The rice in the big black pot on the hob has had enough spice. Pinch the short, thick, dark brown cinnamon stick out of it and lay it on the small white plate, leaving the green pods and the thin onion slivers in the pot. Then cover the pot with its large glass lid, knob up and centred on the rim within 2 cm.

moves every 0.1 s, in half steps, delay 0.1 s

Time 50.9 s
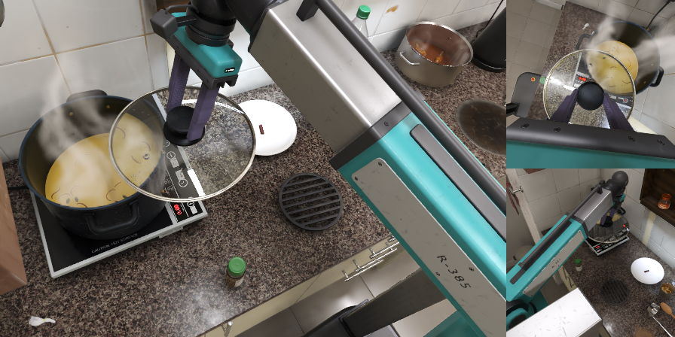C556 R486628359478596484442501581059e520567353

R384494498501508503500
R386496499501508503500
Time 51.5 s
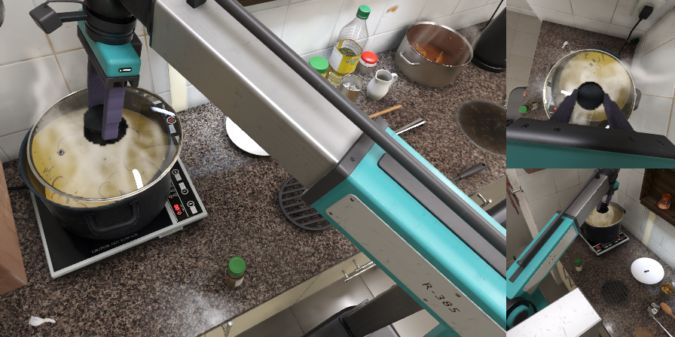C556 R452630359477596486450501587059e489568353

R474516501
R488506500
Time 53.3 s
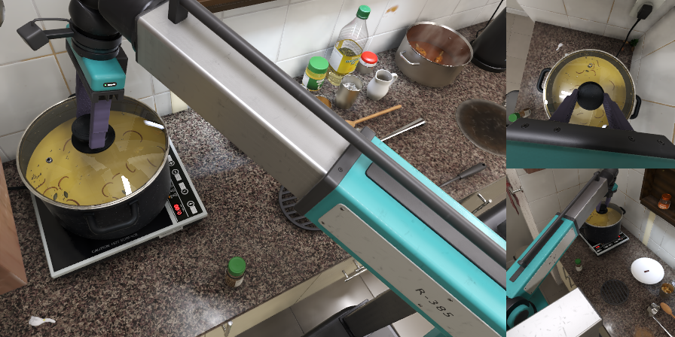C556 R447637358476596486450500587059e484574353

hold
hold
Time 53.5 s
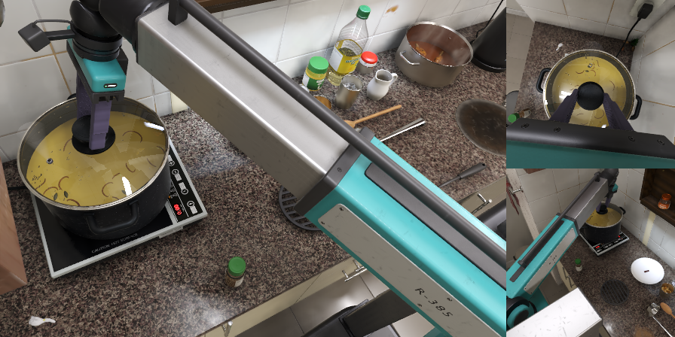C556 R447637359476596486451500587059e484574353

R500494500500500500500
hold
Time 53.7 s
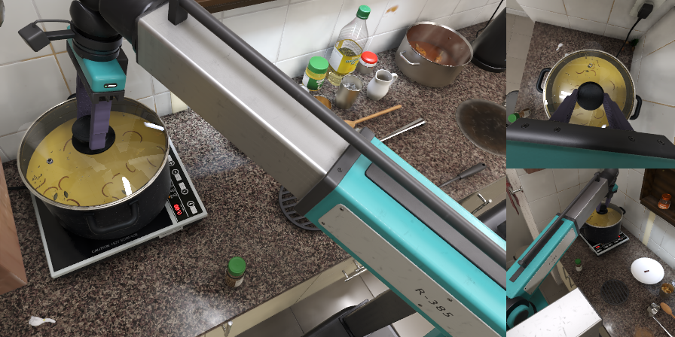C556 R447637359476596486450500587059e484575353

hold
hold
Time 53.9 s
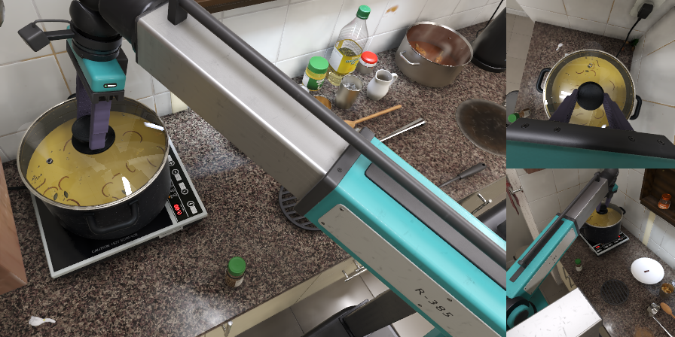C556 R447637359476596486450500587059e483575353

R501498498500500500528
hold
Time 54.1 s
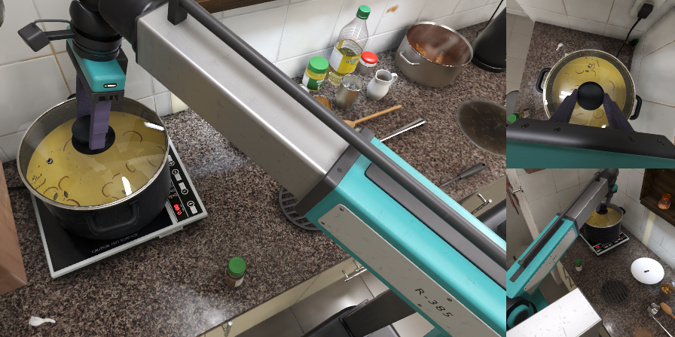C556 R447637359476596486450500587059e483575353

hold
hold
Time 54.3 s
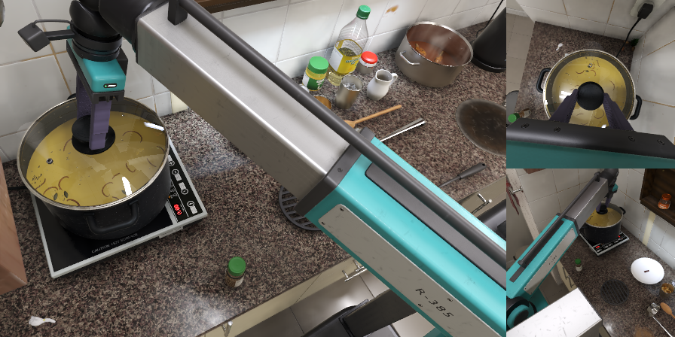C556 R447637359476596486450500587059e483575353

hold
hold
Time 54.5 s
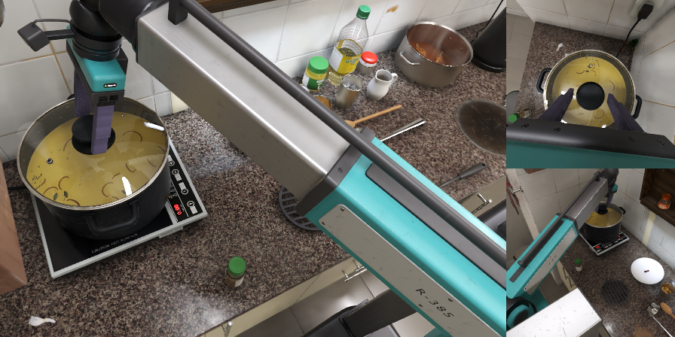C556 R447637358476596486450500587087e483574353

hold
R502496501502500501500
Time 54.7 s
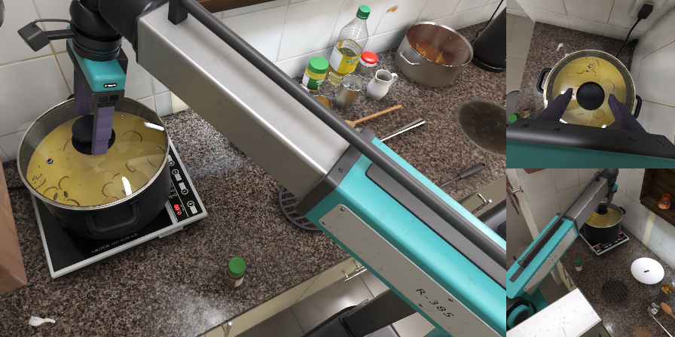C556 R447637358476596486450500587087e483574353

R503488502504500500500
R509468501507502500500
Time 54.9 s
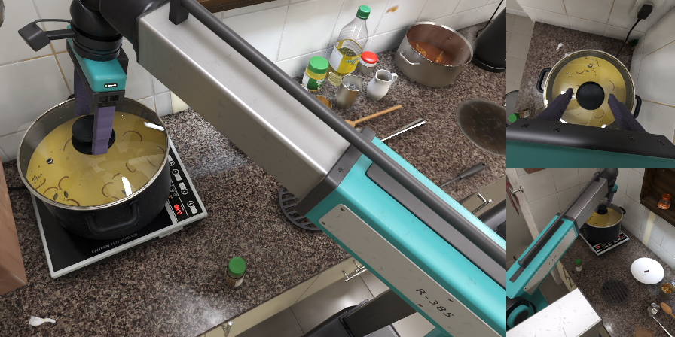C556 R447637358476596486450500587087e484574353

R518448497509502501500
R537438485513502501500
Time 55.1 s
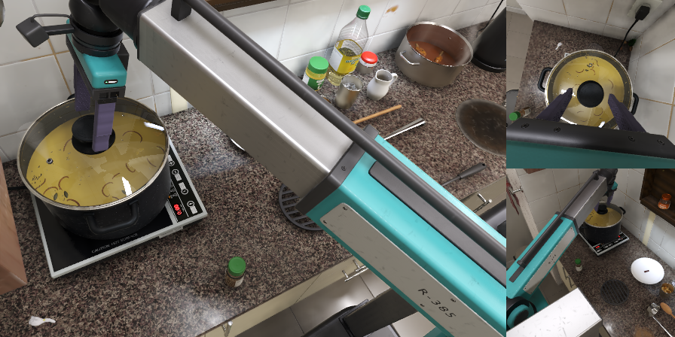C556 R449633359476596489451497587087e484572352

R554440472515502502500
R559450463513502501500
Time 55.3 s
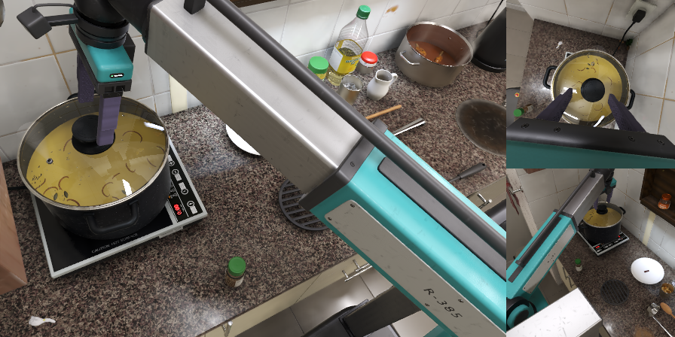C556 R453626357475597495452492587087e488566348

R554460465511502502500
R541474475509500501500
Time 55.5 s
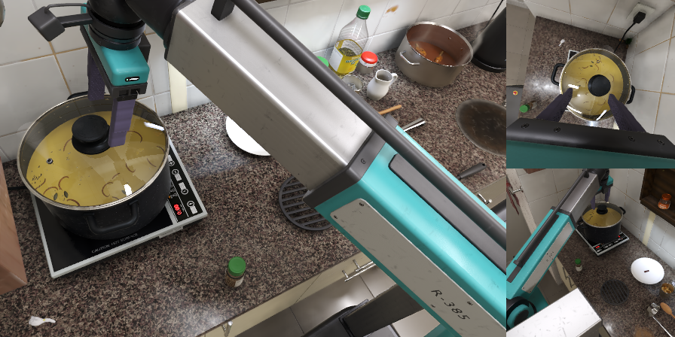C556 R459621353474597499452488587087e495562341

R526484483
R511492493503500499500
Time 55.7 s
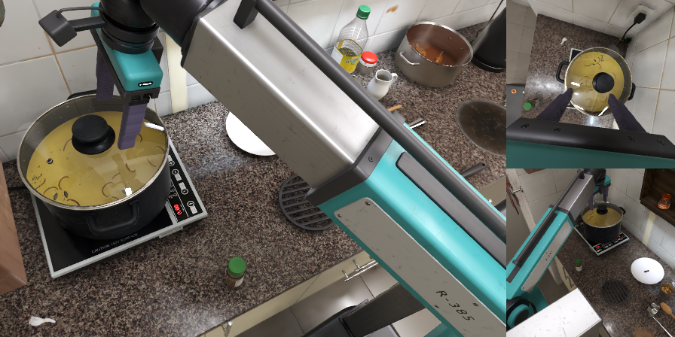C556 R463619351473596502452485587087e500559336

hold
R500500500
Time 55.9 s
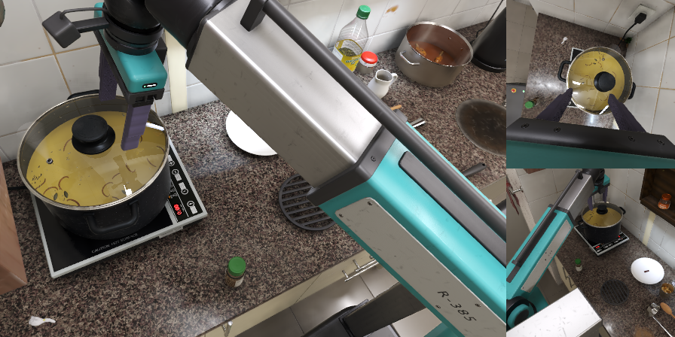C556 R464618350473596503453484587087e502558334

hold
hold
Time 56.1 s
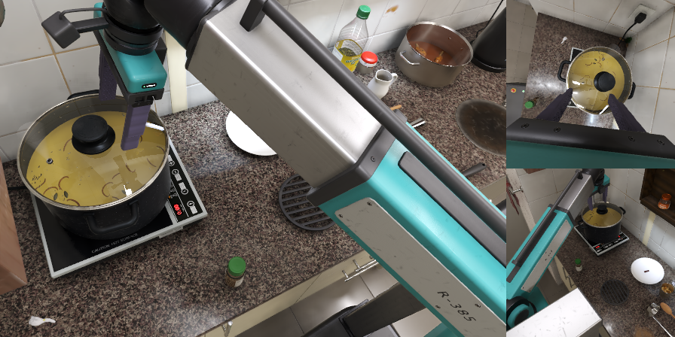C556 R464618350474596503453484587087e502558334

hold
hold
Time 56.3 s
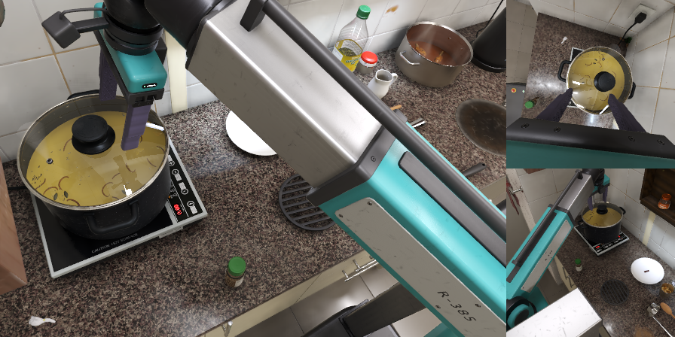C556 R464618350474596503453484587087e502558334

hold
R497500501
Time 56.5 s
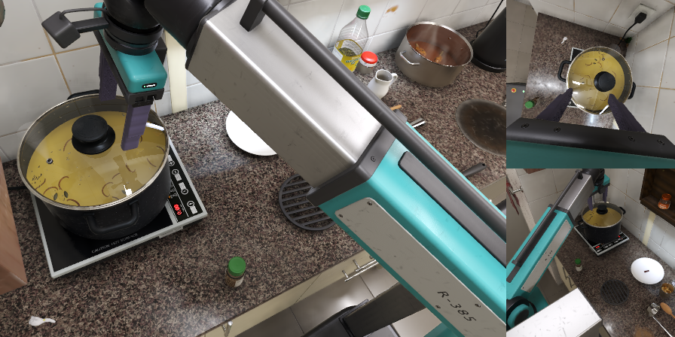C556 R464618350474596503453484587087e502558334

hold
hold
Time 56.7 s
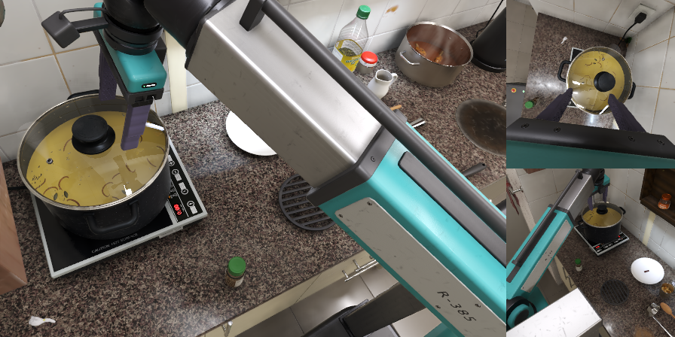C556 R464618350474596503453484587087e502558334

hold
hold
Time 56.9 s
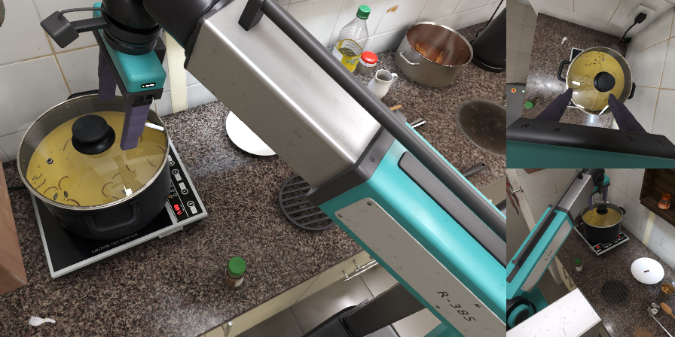C556 R464618350474596503453484587087e501558334

hold
hold
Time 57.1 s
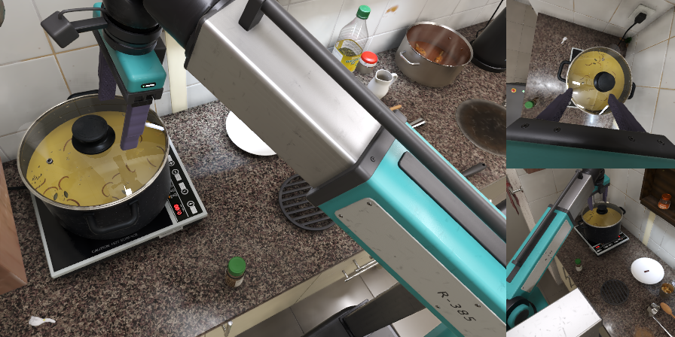C556 R464618350474596503453484587087e501558334

hold
hold
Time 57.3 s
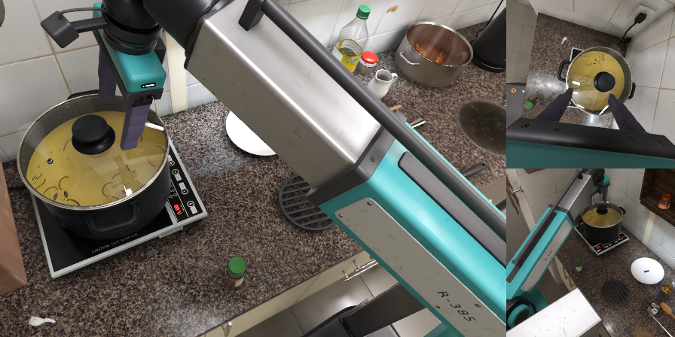C556 R464618350474596503453484587087e501558334

hold
hold
